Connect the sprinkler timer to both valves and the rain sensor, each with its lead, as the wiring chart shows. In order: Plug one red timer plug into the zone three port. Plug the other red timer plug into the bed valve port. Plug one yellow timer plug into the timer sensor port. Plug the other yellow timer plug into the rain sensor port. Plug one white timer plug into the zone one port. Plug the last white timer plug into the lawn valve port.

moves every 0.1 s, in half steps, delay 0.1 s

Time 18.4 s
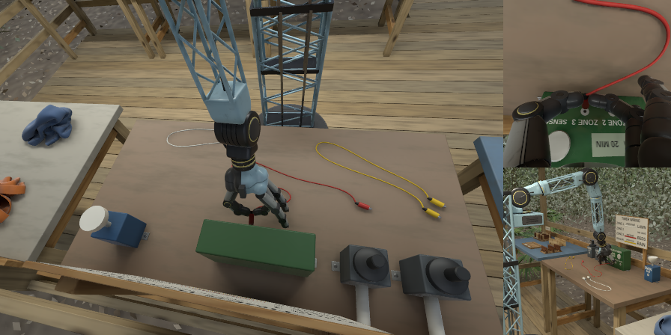C559 R475660305501590457600496493006t500482660i530595676m500512660r470595676e467488368

R499498483
R498502488
R498502491
R500500490
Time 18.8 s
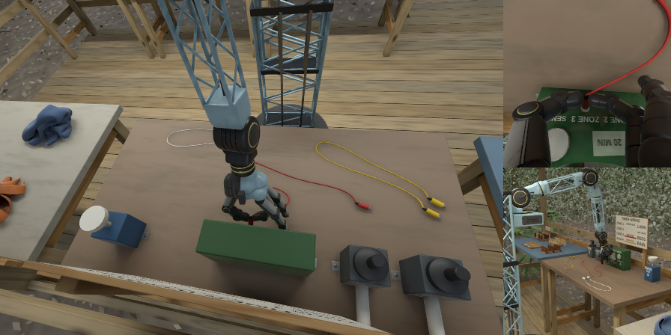C559 R475660302501590457600496493006t500482660i530595676m500512660r470595676e468488367

R503498490
R508498491
R511498488
R513498487498500501500
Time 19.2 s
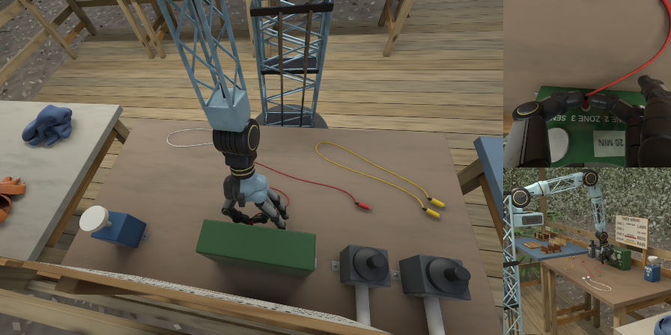C559 R475660300501590457600496493006t500482660i530595676m500512660r470595676e469489367

R510498484
R508498484
R503498485
R502498483
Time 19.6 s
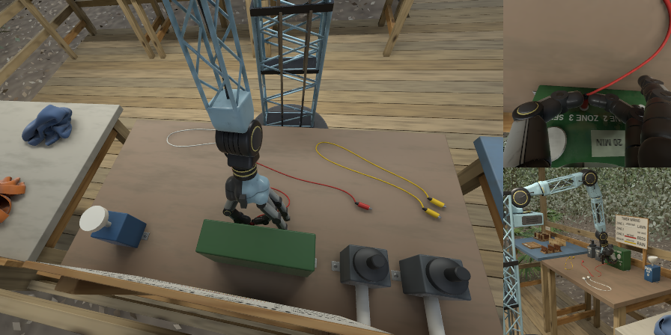C559 R475660299500590456600496492007t500482660i530595676m500512661r470595676e471489366

R501500482
hold
hold
R504498489
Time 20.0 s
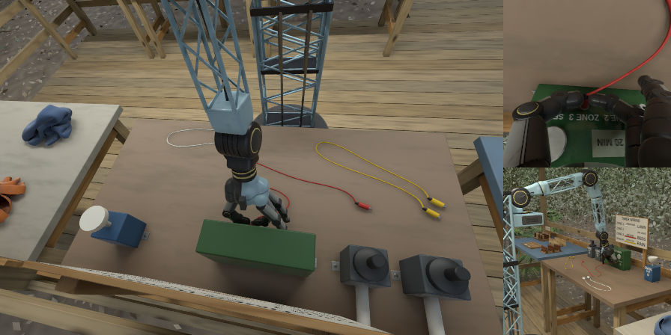C559 R475660298500590456600496493007t500482659i530595676m500512661r470595676e470489366

hold
hold
R503498495
R502498499
R501498502
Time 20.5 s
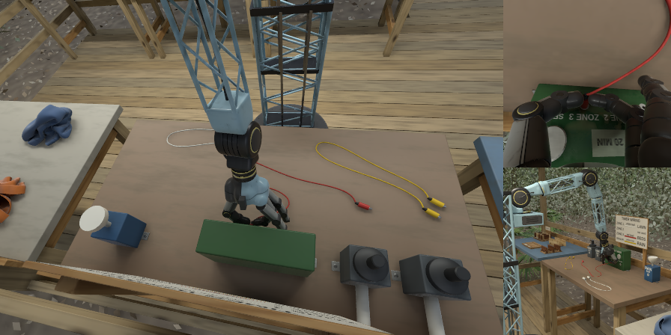C559 R475660298500590456600496493007t500482660i530595676m500512661r470595676e470489366

R501498504
hold
Rt500520487m500472480
R504500505
hold
R502500503
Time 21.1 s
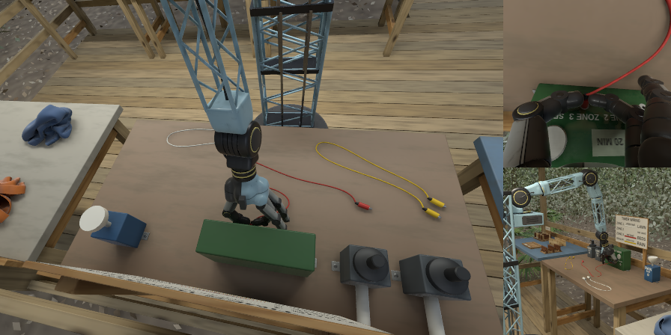C559 R475660298500590456600497493006t500482660i530595676m500512661r470595676e470489366

R500500497
R501500492
Rt500515490i500508496m500480486r500506497
R501500494t500504496i500519490m500496494r500511495
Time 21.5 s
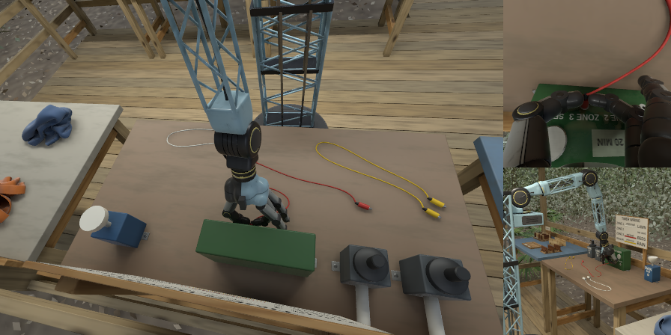C559 R475660298500590456600496493006t500482660i530595676m500512661r470595676e470489366

R500500497t500496499i500523486m500507498r500525484
R502498499t500494499i500520486m500509499r500520486
Ri500512490m500510501r500516489
R501500502t500496499i500510491m500505501r500509493
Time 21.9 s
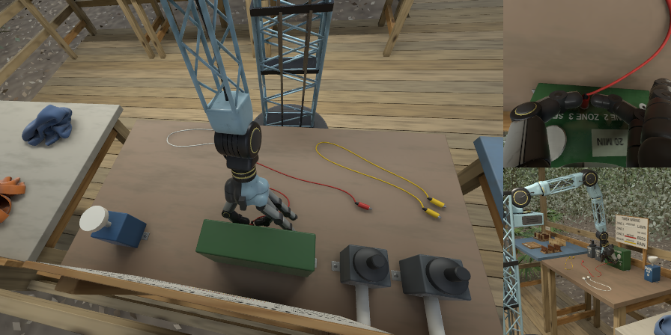C559 R475660298500590456600496493016t500479658i530616665m500518659r470617663e470489366

Rt500499499i500509492r500505496
Ri500505496m500499500
R501496502r500504496
R506484508500498500500i500504497r500503497
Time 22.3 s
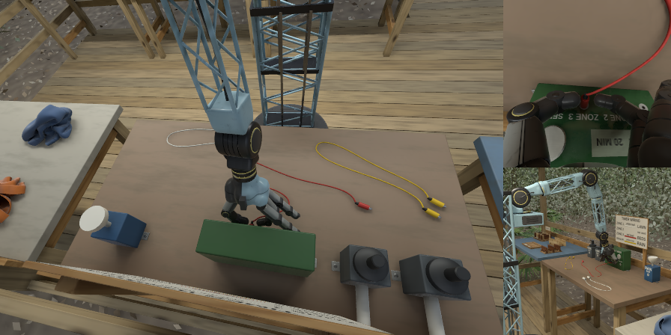C559 R475660298500590456600496493021t500477657i530622659m500521660r470620661e470489366

R517472515500494500500i500502498
R533460522500484500500
R550456527502474499500r500503497e481460521
R558462528502468499500i500502498
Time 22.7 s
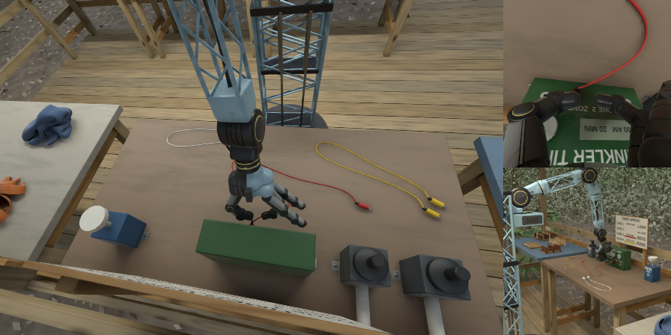C559 R481653302504590456600497502020t500477657i530623659m500520660r470619662e470483368

R564472526502464499500r500503497
R569480519502462499500r500503497
R568486518502464499500r500503497
R568490518500464497500r500503497
